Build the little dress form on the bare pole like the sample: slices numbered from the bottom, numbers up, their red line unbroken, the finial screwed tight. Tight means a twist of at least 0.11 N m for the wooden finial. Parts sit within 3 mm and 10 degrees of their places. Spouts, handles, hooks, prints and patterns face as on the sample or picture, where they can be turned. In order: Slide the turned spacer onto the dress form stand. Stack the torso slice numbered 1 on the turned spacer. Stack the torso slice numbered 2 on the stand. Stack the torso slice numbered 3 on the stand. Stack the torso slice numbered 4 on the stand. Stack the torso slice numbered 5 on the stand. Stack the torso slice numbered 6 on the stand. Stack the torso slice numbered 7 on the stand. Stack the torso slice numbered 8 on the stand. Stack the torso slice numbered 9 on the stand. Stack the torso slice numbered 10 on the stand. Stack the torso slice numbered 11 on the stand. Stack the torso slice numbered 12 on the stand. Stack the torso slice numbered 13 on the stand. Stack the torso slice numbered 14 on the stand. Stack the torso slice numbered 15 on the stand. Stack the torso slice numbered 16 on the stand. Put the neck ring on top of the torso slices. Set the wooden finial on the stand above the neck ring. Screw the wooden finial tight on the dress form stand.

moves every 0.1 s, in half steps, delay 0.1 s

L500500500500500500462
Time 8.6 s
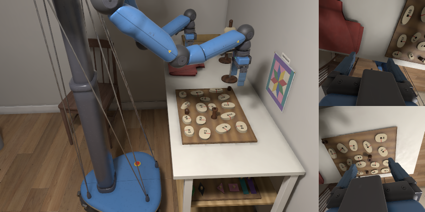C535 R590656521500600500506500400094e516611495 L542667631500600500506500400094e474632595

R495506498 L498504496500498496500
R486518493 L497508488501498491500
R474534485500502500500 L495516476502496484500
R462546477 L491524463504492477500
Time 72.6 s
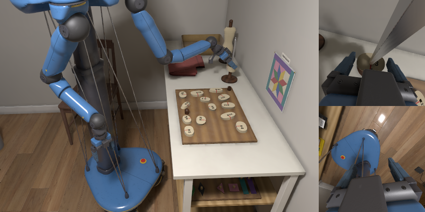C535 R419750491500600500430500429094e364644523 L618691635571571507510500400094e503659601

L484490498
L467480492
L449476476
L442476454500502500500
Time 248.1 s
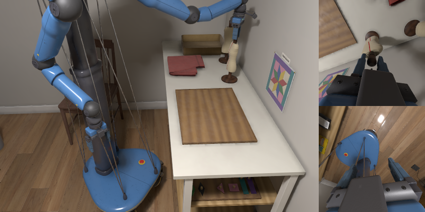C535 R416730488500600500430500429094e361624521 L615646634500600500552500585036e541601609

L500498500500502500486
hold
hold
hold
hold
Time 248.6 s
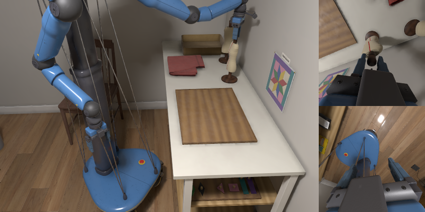C535 R416730488500600500430500429094e361624521 L615646634500600500553500585034e541601609

hold
L499500498500504500500
L499500498500530500500
L500500500500560500500
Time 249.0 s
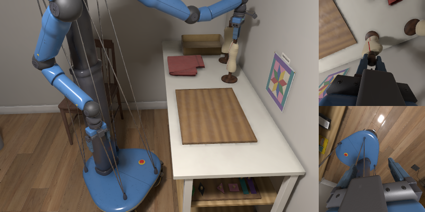C535 R416730488500600500430500429094e361624521 L615646635500600500557500582026e541601609

L500500500500584500500
L500500500500600500500
L500500500500606500500
L500500500500608500500
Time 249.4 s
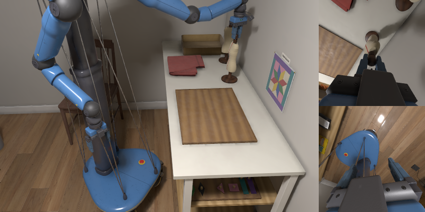C535 R416730488500600500430500429094e361624521 L615646635500600500596500529026e541601609

L500500500500610500500
L500500500500610500500
L500500500500608500500
L500500500500608500500
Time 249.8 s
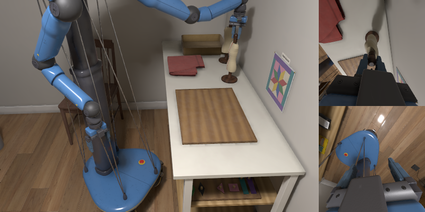C535 R416730488500600500430500429094e361624521 L615646635500600500586500449026e541601609

L500500500500610500500
L499500498500610500500
L499500498500608500500
L500500500500608500500
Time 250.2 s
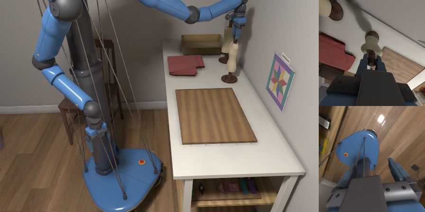C535 R416730488500600500430500429094e361624521 L615646635500600500520500402026e541601609

L500500500500610500500
L500500500500608500500
L500500500500608500500
L499500498500610500500
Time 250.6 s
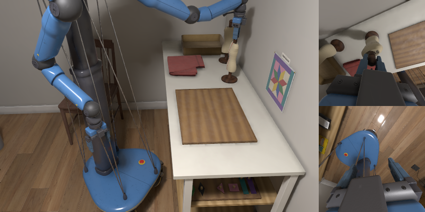C535 R416730488500600500430500429094e361624521 L615646635500600500441500419026e541601609

L499500498500610500500
L499500498500608500500
L500500500500608500500
L500500500500610500500
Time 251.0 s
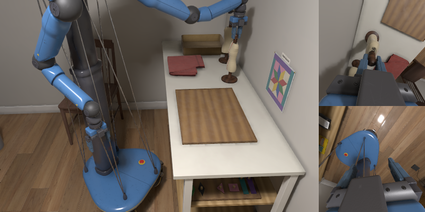C535 R416730488500600500430500429094e361624521 L615646635500600500401500489026e541601609

L499500498500608500500
L499500498500606500500
L500500500500594500500
L500500500500574500510
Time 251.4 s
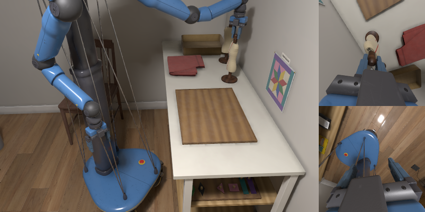C535 R416730488500600500430500429094e361624521 L615646635500600500424500565026e541601609

L499500498500542500500
hold
hold
hold
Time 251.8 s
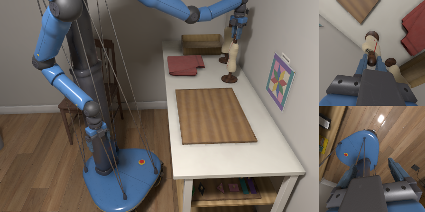C535 R416730488500600500430500429094e361624521 L615646634500600500443500582035e541601609

hold
L500498500500494500500
L501498502500470500500
L500500500500442500500
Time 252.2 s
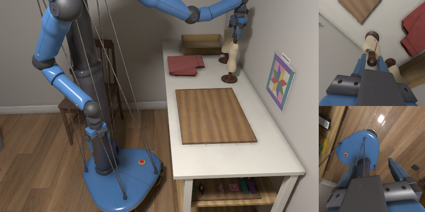C535 R416730488500600500430500429094e361624521 L615646634500600500439500579036e541601609

L498500501500416500500
L500500500500398500500
L500498500500392500500
L500498500500392500500
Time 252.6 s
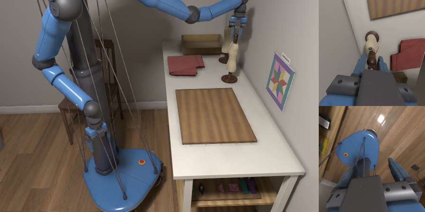C535 R416730488500600500430500429094e361624521 L615646634500600500403500524036e541601609

L500500500500392500500
L500500500500390500500
L500500500500390500500
L498500501500392500500
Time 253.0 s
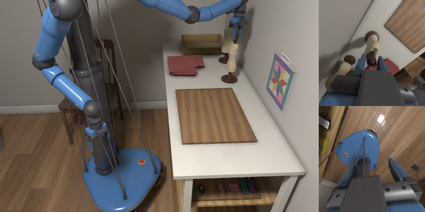C535 R416730488500600500430500429094e361624521 L615646634500600500417500444036e541601609

L498500501500392500500
L500498500500392500500
L500498500500392500500
L499500498500390500500
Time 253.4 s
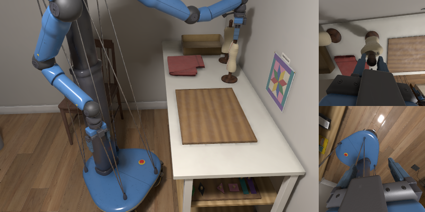C535 R416730488500600500430500429094e361624521 L615646635500600500485500401036e541601609

L499500498500390500500
L500500500500392500500
L500498500500392500500
L500498500500392500500
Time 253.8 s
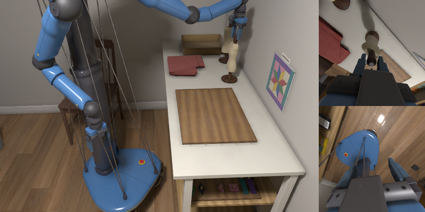C535 R416730488500600500430500429094e361624521 L615646634500600500563500422036e541601609

L500500500500392500500
L500500500500390500500
L500500500499390498500
L500500500499392498500
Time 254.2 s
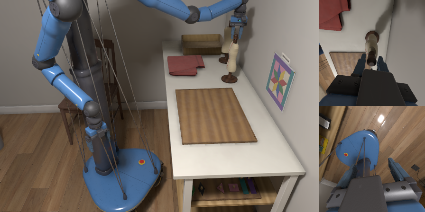C535 R416730488500600500430500429094e361624521 L615646634500600500600500495036e541601609

L498500501500392500500
L500498500500394500500
L500498500500408500500
L500500500500426500500
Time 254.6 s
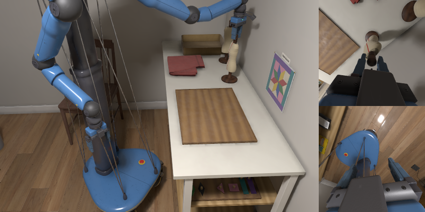C535 R416730488500600500430500429094e361624521 L615646634500600500573500568036e541601609

L500500500500458500500
hold
hold
L500500500500500500486
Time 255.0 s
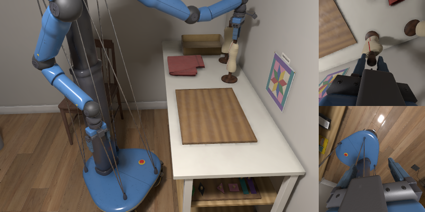C535 R416730488500600500430500429094e361624521 L615646635500600500553500585036e541601609

hold
hold
hold
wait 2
L499498498500506500500
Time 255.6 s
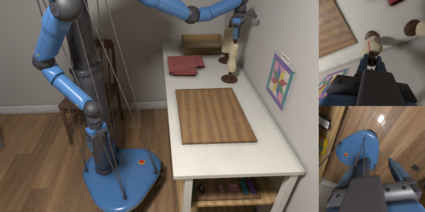C535 R416730488500600500430500429094e361624521 L615646635500600500553500585026e541601609

L499498498500530500500
L500498500500560500500
L500498500500584500500
L498498501500600500500
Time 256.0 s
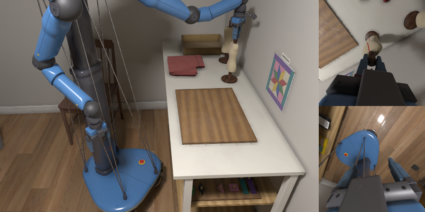C535 R416730488500600500430500429094e361624521 L615646635500600500571500570026e541601609

L500498500500608500500
L500498500500608500500
L500498500500608500500
L500498500500610500500
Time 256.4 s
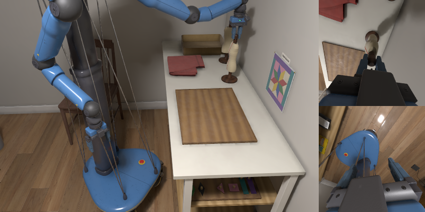C535 R416730488500600500430500429094e361624521 L615646634500600500600500499026e541601609

L500498500500610500500
L500498500500608500500
L500498500500608500500
L500498500500608500500
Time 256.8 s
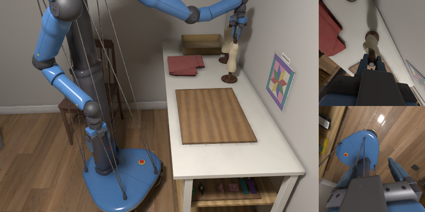C535 R416730488500600500430500429094e361624521 L615646635500600500566500425026e541601609

L500498500500608500500
L499498498500610500500
L499498498500610500500
L500498500500608500500
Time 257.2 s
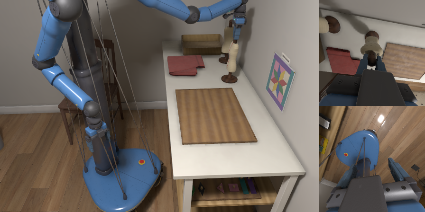C535 R416730488500600500430500429094e361624521 L615646635500600500489500401026e541601609

L500498500500608500500
L499498498500610500500
L499498498500610500500
L499498498500608500500
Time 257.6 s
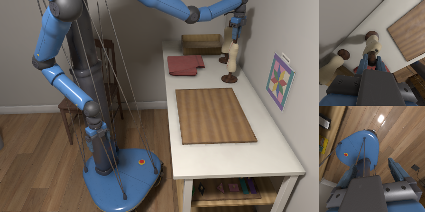C535 R416730488500600500430500429094e361624521 L615646635500600500419500442026e541601609

L499498498500608500500
L499498498500610500500
L499498498500610500500
L500498500500606500500
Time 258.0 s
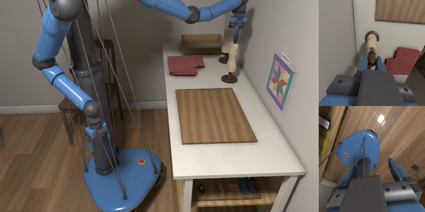C535 R416730488500600500430500429094e361624521 L615646635500600500402500521026e541601609

L500498500500592500500
L499498498500574500510
L499498498500542500500
hold
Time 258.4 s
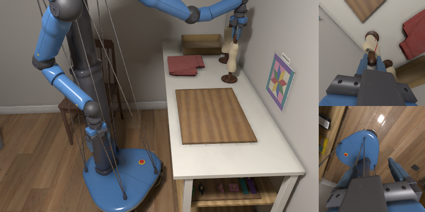C535 R416730488500600500430500429094e361624521 L615646635500600500438500579026e541601609

hold
hold
hold
L498500501500496500500
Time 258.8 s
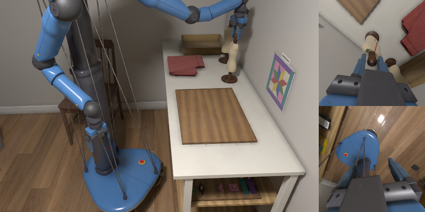C535 R416730488500600500430500429094e361624521 L615646634500600500443500582036e541601609

L499500503500470500500
L500500500500440500500
L500500500500416500500
L500500500500400500500
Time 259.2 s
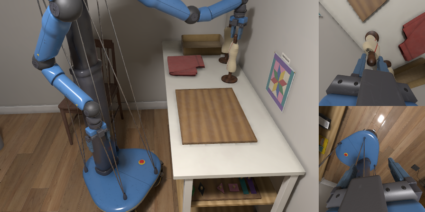C535 R416730488500600500430500429094e361624521 L615646634500600500425500567036e541601609

L500498500500392500500
L500498500500392500500
L500500500500392500500
L500500500500390500500
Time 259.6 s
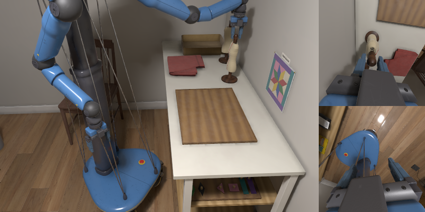C535 R416730488500600500430500429094e361624521 L615646634500600500400500494036e541601609

L500500500500390500500
L500500500500392500500
L497500499500392500500
L497498499500392500500
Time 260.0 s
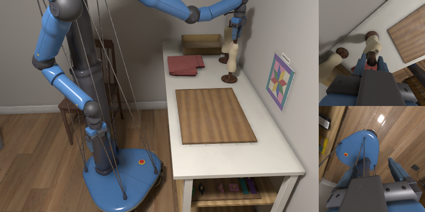C535 R416730488500600500430500429094e361624521 L615646635500600500438500422036e541601609

L500498500500392500500
L500500500500390500500
L500500500500390500500
L500500500500392500500
